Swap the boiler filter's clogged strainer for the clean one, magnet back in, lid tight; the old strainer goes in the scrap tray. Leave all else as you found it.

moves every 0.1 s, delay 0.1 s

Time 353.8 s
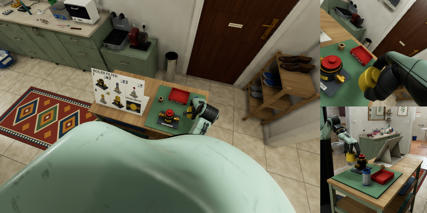C561 R556688343499600500516500599068t519512649i531599650m508599650r487551567e513665245

R504550499
R501548499t500517499
R499536499
R498524500
R499512500
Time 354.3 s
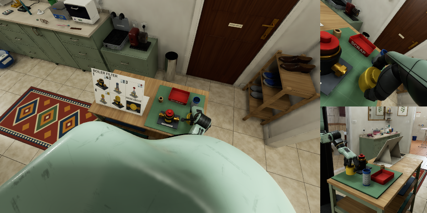C561 R560714342499600500525500597068t518512649i531599650m508599650r487551567e510665240

R499504500500500500500
R500500500
hold
hold
hold
R499507500
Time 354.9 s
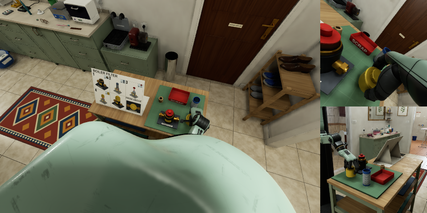C561 R560717342500600500525500597068t518512649i531599650m508599650r487551567e510665240

R499514500
R499514500
R500511500
R500506500
hold
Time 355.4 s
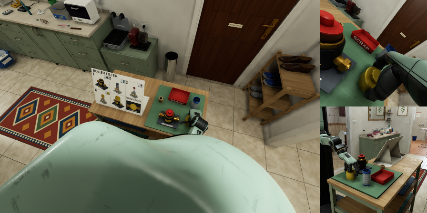C561 R559723342500600500525500597068t518512649i531599650m508599650r487551567e510665240

hold
R500501500500501500500t502513499i499493500m500494499
Rt501504500i500497500m500498500
Rt500499500i500501500m500501500
hold
Ri500501500m500501500
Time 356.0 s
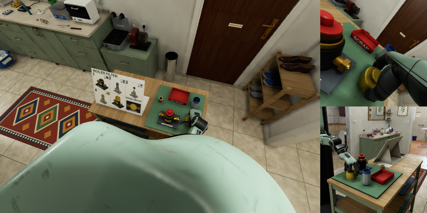C561 R559723343500600500525500597072t518510649i531601650m508600650r487551567e510665240

Rt500499500i500501500m500501500
Rt500497500i500503500m500503500
Rt501493500i500507500m500508500r500499503
R500498500t501495500m500507500r500497507
R500489500t501498500m500504500r500498509
R500478500500499500500r500498507
R500464500500498500500r500500505
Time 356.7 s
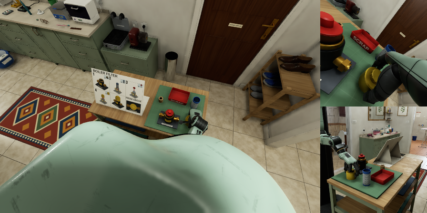C561 R559722342500600500526500597084t519504649i531608650m508608650r487549574e510665240

R498454501500497500500r500500503
R492450501500496500500
R484451502500495500500t500501500i500498500m500498500r500500501
R473458503499495501500t500505500i500494500m500495500
R462467504499495501500t500508500i500491500m500492500
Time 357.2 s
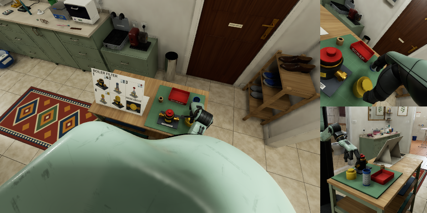C561 R556698343501600501519499598084t519505649i531608650m508608650r487549579e511665242

R453480505499495500500t500511500i500490500m500490500
R448491505500496501500t500511500i500490500m500489500
R448497505500496501500t500510500i500489500m500489500
R453500505500496501500t500509500i500489500m500489500
R464500504t500509500i500489500m500489500
